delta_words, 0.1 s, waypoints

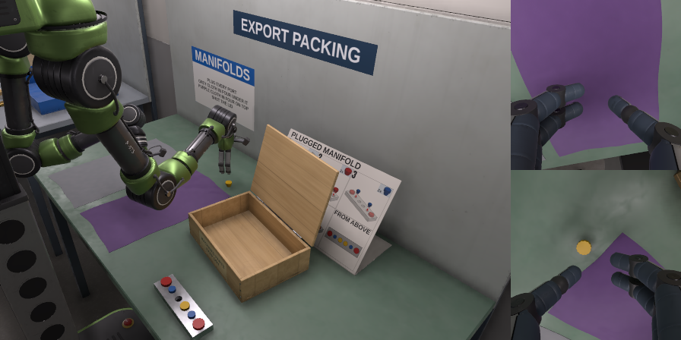R -100 771 1229, -1 100 1, -8 1 -100, 31, tips 0 -24 146, 12 24 147, -12 24 147. L -363 766 1093, 0 100 0, 37 0 -93, 25, tips 0 22 146, 12 -20 146, -12 -21 146. Base. Camera 871, 0 54 84, 100 -1 0

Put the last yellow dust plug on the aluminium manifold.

R right 2 down 22 away 24 tipaway 0 close 1t500500500i500500500m500501500 L near 1 tipaway 0 close 1t500500500i500500500m500499500 B500500500
